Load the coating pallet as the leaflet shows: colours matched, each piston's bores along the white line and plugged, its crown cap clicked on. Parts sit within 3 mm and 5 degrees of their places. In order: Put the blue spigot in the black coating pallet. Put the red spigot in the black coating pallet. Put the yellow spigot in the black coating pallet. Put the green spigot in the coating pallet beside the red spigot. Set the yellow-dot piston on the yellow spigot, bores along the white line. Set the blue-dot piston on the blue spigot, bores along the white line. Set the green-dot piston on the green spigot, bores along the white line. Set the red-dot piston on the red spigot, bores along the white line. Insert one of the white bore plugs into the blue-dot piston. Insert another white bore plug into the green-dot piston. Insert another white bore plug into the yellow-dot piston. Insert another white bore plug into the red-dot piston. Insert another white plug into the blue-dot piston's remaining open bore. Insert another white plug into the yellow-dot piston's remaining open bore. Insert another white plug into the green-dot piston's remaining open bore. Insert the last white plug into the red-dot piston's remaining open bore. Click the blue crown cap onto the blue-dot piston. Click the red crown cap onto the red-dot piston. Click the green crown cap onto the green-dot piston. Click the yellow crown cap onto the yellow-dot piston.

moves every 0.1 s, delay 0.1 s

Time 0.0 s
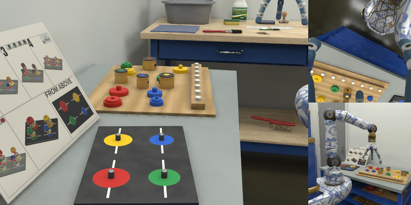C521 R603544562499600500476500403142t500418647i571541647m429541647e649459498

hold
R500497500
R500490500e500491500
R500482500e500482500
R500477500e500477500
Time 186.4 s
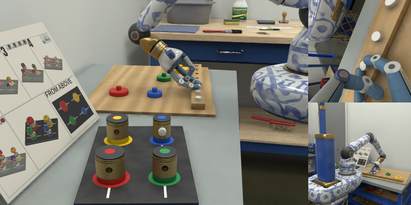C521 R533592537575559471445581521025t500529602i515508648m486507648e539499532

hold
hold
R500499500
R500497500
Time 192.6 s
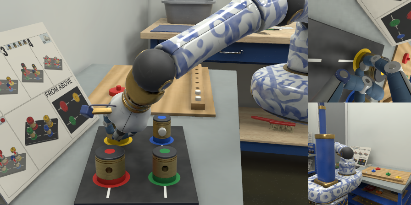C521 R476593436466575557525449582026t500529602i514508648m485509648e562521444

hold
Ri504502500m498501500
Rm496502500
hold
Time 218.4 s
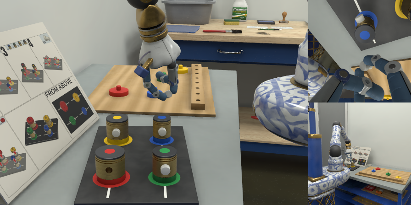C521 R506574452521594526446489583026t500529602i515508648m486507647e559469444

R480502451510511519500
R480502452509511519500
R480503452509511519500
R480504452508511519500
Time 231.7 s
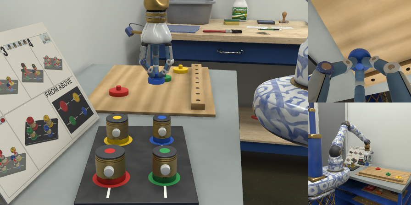C521 R499576508500600501584500554011t500487646i511506646m489507646e552468470

R503493440500488499500
R503495439500488500500e518492474
R503497439499488500500
R503498438499488500500
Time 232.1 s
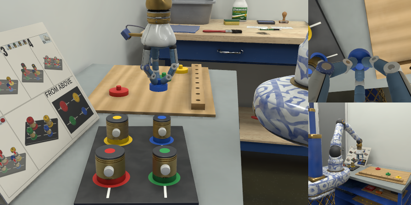C521 R500574482499600501573500569011t500487646i512506646m489507646e560463459

R504499439500489499500
R503500443500490499500
R502503449499491500500
R502506462499493500500
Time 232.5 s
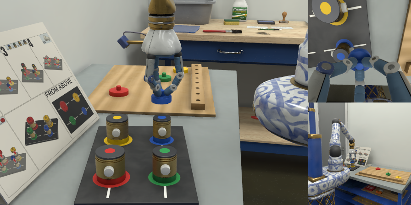C521 R502574457500600501561499579010t500487646i512506646m489507646e566462450

R502507474499496500500
R501505487499498500500i484493491m514490491
R500502496
hold
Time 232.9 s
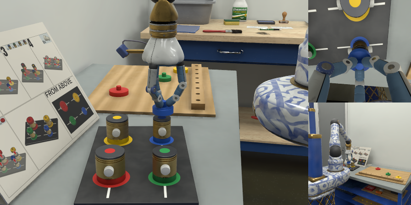C521 R502576448500600500556500583010t500487646i511506646m488507646e566464446

hold
R500500500
R499502501500499499500
R498504501
R498505501500499499500
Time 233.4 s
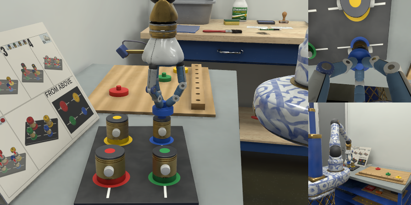C521 R502577448500600500556500583010t500487646i511507646m488507646e566464446

R499505501499500499500
R500505501499500499500
R500505501
R500505500
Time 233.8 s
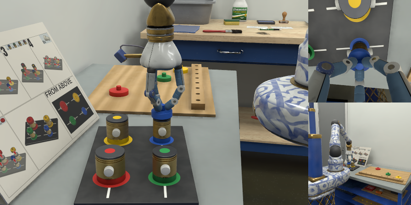C521 R502579448502600499556500583010t500487646i511507646m488507646e564465446

R500506500
R500506500
R500506500
R500505500
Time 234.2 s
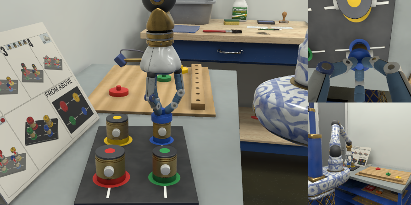C521 R501581448502600499555500583010t500487646i511507646m488507646e562466446

R500505500
R500507500
R500509500
R500510500
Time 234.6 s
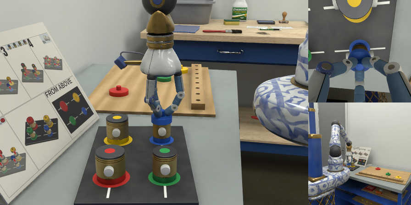C521 R502583448502600499555500583010t500487645i511507645m488507646e562467445

R499500500500500500500i486491492m515491491
hold
R500501500
hold
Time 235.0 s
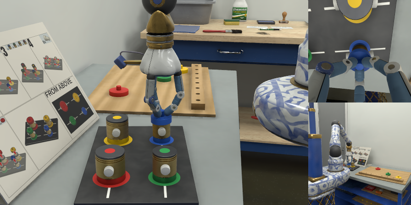C521 R501582448502600499555500583010t500487645i511506646m488507646e562467445

hold
hold
Rt500509496i487493493m513493493
R500500500501500499500t500504498i494497497m505497497
R500499500t500499500i501500500m499500500
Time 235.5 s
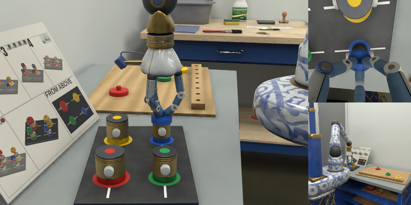C521 R502582448502600499555500583011t500487646i511506646m488507646e562467445

R500496500t500499500m499500500
R500488500t500498500i501501500m499501500
R500478501t500498500i501501500m499501500
R498464506500501500500t500496500i504502500m497502500
